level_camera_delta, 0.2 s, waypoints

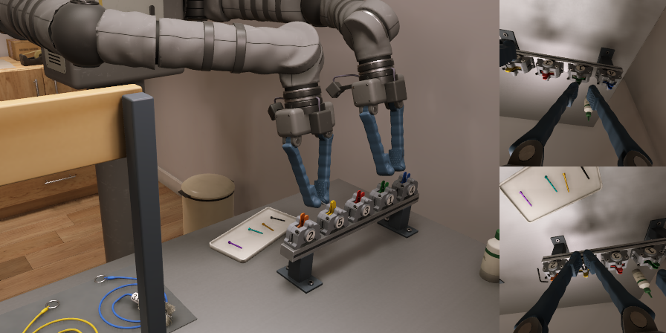R 127 364 713, 18 96 -23, 78 0 63, 4. L 268 325 777, 21 94 -27, 78 0 62, 18. Camera 477, 1 39 92, 100 -3 0

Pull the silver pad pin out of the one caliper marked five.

R496500506500500500496 L500500500
